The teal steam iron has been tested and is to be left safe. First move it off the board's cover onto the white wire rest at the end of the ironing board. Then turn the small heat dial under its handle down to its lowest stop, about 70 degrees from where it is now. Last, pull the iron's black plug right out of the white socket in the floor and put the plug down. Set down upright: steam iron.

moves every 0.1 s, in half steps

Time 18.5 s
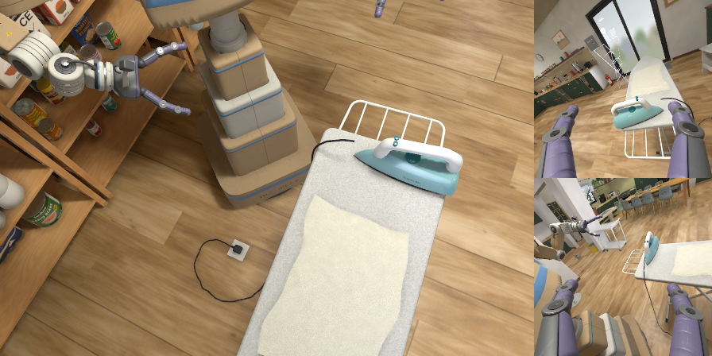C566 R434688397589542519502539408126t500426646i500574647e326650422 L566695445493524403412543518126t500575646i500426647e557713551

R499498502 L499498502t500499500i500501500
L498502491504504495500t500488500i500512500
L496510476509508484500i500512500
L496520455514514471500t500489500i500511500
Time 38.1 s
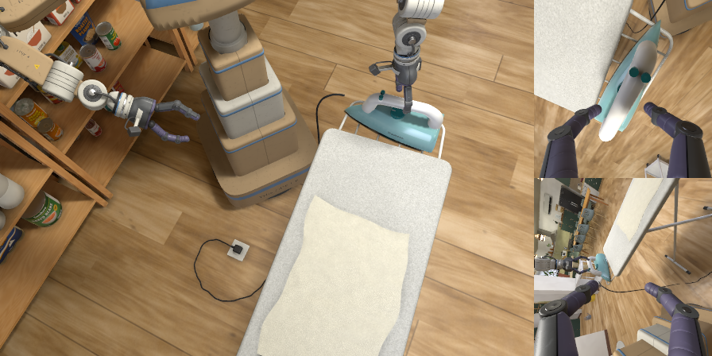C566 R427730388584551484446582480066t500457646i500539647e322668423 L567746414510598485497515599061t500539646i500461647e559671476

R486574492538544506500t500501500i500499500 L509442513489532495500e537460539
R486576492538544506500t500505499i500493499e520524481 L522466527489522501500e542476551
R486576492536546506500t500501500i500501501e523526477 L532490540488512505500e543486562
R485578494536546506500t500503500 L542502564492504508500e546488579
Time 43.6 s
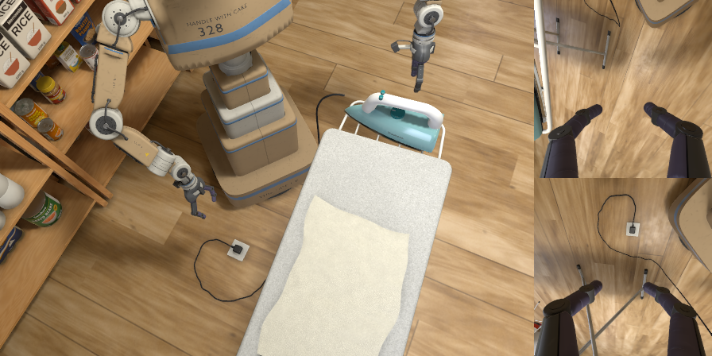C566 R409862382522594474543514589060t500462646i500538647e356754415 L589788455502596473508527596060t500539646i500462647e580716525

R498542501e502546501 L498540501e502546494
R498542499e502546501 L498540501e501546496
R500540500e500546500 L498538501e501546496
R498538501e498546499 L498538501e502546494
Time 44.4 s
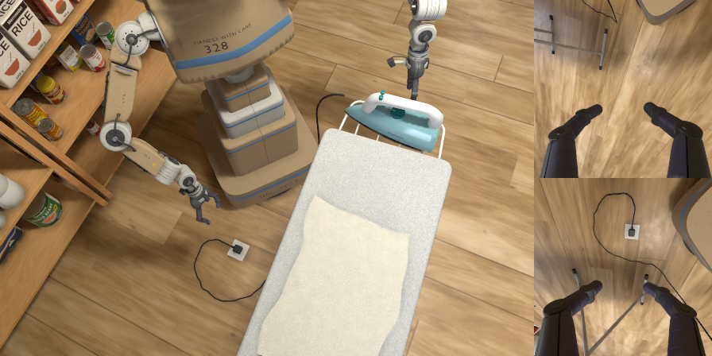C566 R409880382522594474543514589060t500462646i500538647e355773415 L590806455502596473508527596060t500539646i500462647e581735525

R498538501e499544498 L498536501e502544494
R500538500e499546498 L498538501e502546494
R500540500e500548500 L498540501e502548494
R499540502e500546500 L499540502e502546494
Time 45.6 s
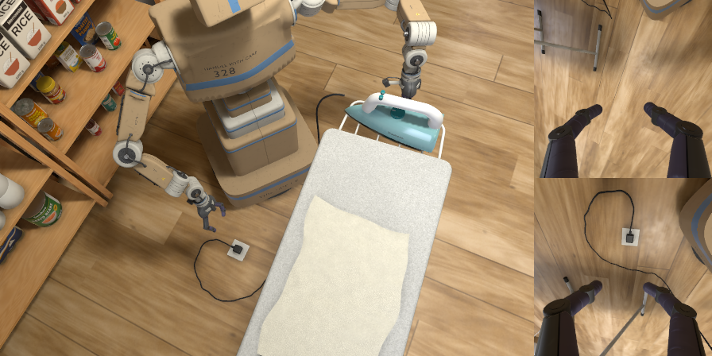C566 R409906382522594475543514589060t500462646i500538647e352802415 L590832455502596473508527596060t500539646i500462647e582763525

R498538499e496546499 L498536499e504544495
R500530500e492542498 L498528501e504542495
R500522500e492536498 L498522501e503536497
R498516499e496526501 L498514501e501524496
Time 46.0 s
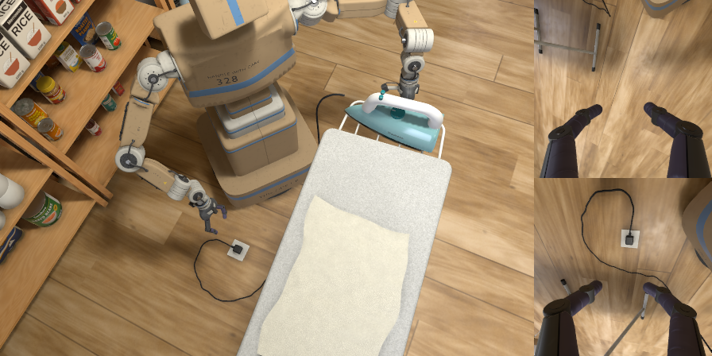C566 R409913382522594475543514589060t500462646i500538647e351811414 L589839454502596473508527596060t500539646i500462647e583772525

R500510500e501518504 L498508501e501514496
R500504500
hold
hold
hold
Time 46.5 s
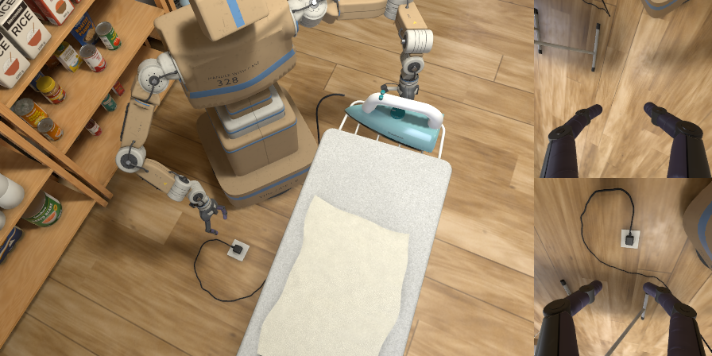C566 R409914382522594475543514589060t500462646i500538647e350813415 L589839455502596473508527596060t500539646i500462647e583773525

hold
R499502502 L499500502
R499508502e499514504 L499508502e501512496
R497518503e498528506 L499518502e501522496
R497530503e496538505 L498530501e502534494
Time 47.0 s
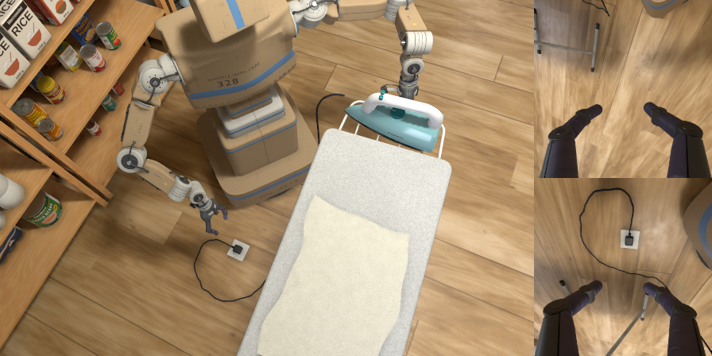C566 R409916382522594475543514589060t500462646i500538647e350816416 L590842455502596473508527596060t500539646i500462647e583775525

R498540501e499546504 L498540501e504542495
R499550502e503554503 L498548501e503546497
R499550502e503554503 L500548500500500500500e503546497
R499548504500500500500e501552502 L499546502e504546495
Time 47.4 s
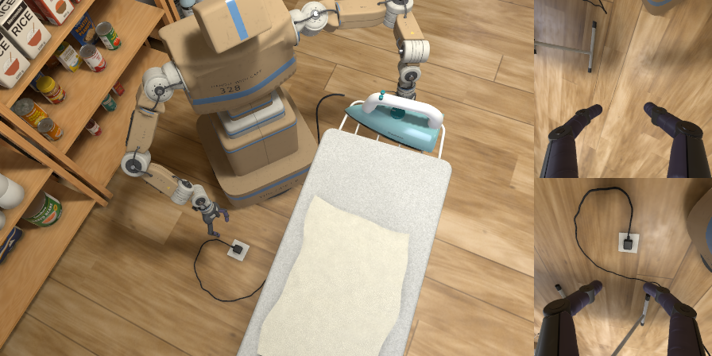C566 R409926383522594475543514589060t500462646i500538647e350826417 L589852455502596473508527596060t500539646i500462647e583784525

R499542502e500548500 L498542501e504544495
R498540499e500546500 L498540501e504544495
R498538499e498546499 L498538501e504544495
R500538500e498546499 L499538502e504544495
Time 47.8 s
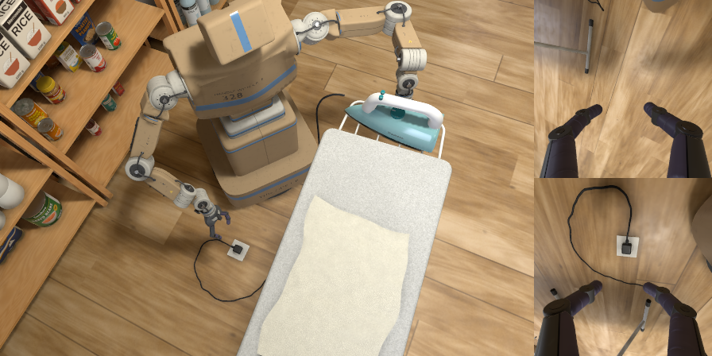C566 R408936383522594475543514589060t500462646i500538647e349836417 L589862455501596473508526596060t500539646i500462647e584794525

R499540502e501546498 L500538500e504544495
R499540502e499546498 L498538501e504544495
R500540500e499546498 L498538501e504544495
R500540500e498548499 L499540502e504546495
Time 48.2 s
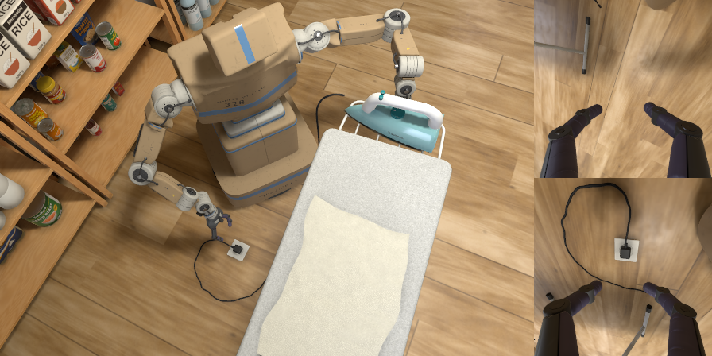C566 R408945383522594475543514589060t500462646i500538647e349846417 L589871455501596473508526596060t500539646i500462647e584803525

R500540500e500548500 L499540502e504546495
R499540502e500546500 L498540501e504544495
R499538502e499544498 L498536499e504542495
R500538500e498546499 L500538500e504542495
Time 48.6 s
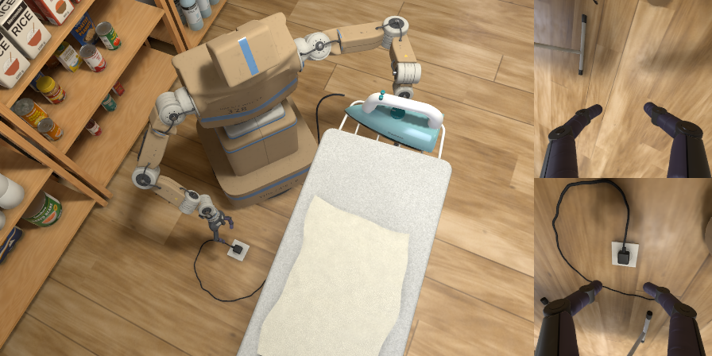C566 R408954383522594475543514589060t500462646i500538647e348855416 L589880455501596473508527596060t500539646i500462647e585811525

R501540498e498548499 L499538502e503544497
R499538498e498548499 L499536502e503542497
R499532498e496544499 L500532500e503540497
R500524500e494538498 L500522500e503538497
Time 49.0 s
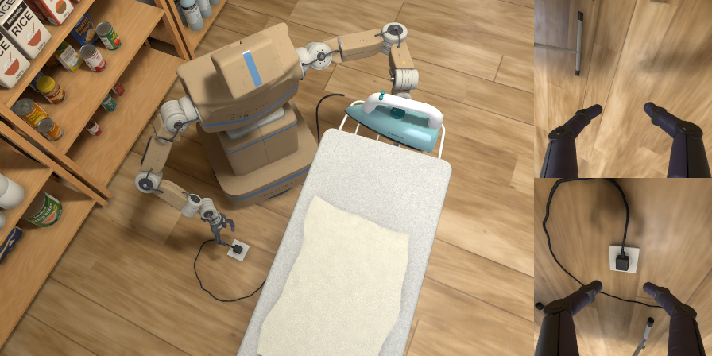C566 R408962383522594475543514589060t500462646i500538647e347865416 L589888455502596473508527596060t500539646i500462647e585820525

R502512499e496526501 L498510501e502526499
R503502497499500498500 L498502501498500499500e501512498
R501498498
hold
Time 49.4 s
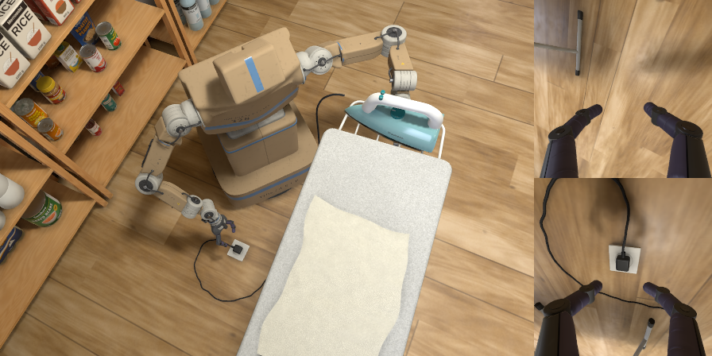C566 R409964382522594474543514589060t500462646i500538647e346868417 L589890454502596472508528596060t500539646i500462647e586822526

hold
hold
R503518497t500501500i500499500
R507536491t500508499i500488498
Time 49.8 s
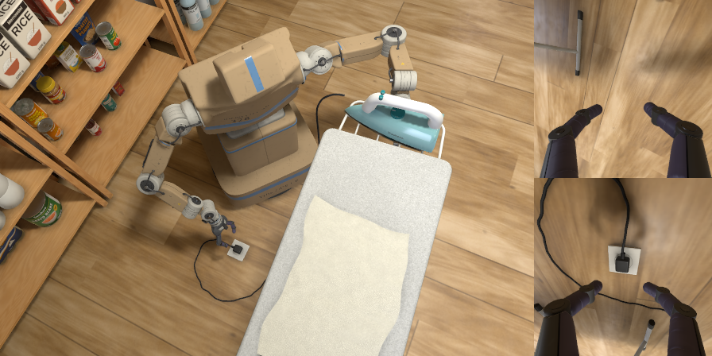C566 R409967381523594475543514589059t500462646i500537647e347869417 L589890455502596472508527596060t500539646i500462647e586822526

R510554486t500505500i500496500
R513564485499502502500t500510498i500486497
R513568485t500500501i500502500
R513564485
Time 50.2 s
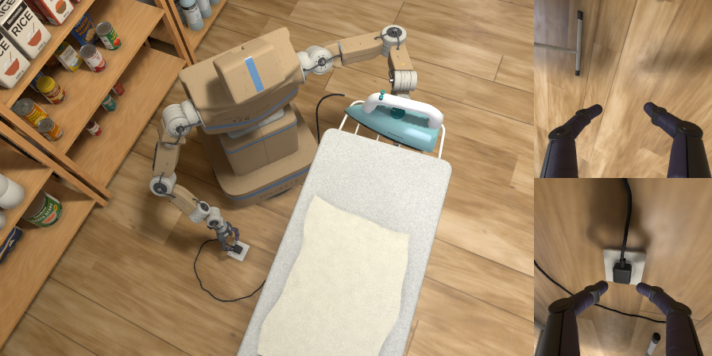C566 R412981378522594474544514589043t500469646i500528646e357876417 L589890454502596472508527596060t500539646i500462647e586823526

R512552487t500496501
R509540490i500503501
R507534491
R506526493
